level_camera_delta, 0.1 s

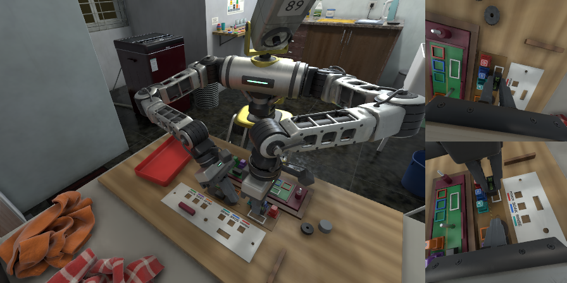R 44 473 374, 49 79 -37, -59 -2 -81, 0. L 101 444 322, 0 100 0, -60 0 -80, 14. Base. Camera 508, -2 60 80, 100 3 0

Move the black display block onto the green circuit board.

R498520502504500503501 L515491519500500500486 B500500500
